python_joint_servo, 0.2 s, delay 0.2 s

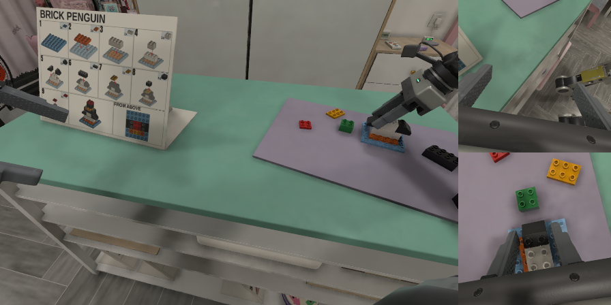R joints -26 80 40 77 -77 85 -57, 388 -564 60, 39 32 -87, 63 -77 0, 43. L joints 61 41 -32 104 -69 90 -41, 413 100 181, -8 -78 -62, -99 16 -7, 110. Torso joints 275. Base. Camera 117 -34 355, 68 -30 -67, -40 -92 0
right.servo_j([-0.458, 1.398, 0.707, 1.351, -1.338, 1.488, -0.996])
right.gripper.move(0.043)
left.servo_j([1.060, 0.722, -0.564, 1.821, -1.207, 1.574, -0.720])
left.gripper.move(0.110)
torso.move(0.275)
base.move(0.000, 0.000, 0.000)

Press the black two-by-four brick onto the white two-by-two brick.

right.servo_j([-0.435, 1.379, 0.794, 1.369, -1.386, 1.576, -0.944])
left.servo_j([1.060, 0.722, -0.565, 1.823, -1.207, 1.573, -0.719])
